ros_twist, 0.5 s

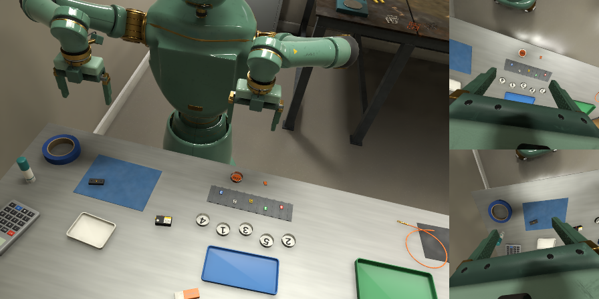R 516 -247 252, 0 0 -100, 0 100 0, 110. L 514 212 258, 0 0 -100, 0 100 0, 110. Camera 1233 167 908, -68 -2 -73, -14 99 10

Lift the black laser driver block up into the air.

right_twist: {linear: {x: 0.002, y: -0.001, z: -0.094}, angular: {x: 0.00, y: 0.03, z: 0.00}}
right_gripper: {position: 0.110}
left_twist: {linear: {x: 0.003, y: 0.002, z: -0.093}, angular: {x: 0.00, y: 0.02, z: 0.00}}
left_gripper: {position: 0.110}
